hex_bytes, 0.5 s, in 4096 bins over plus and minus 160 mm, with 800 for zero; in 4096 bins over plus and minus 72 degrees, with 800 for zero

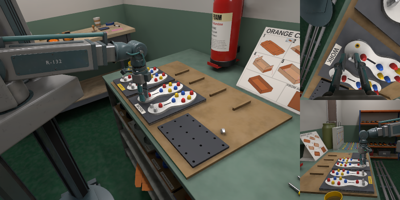R -88 468 766, 0 100 0, 46 0 89, 23. Base. Camera 525, -7 54 84, 99 12 0

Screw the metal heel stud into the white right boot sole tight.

8008008008057F5210C3C800800800
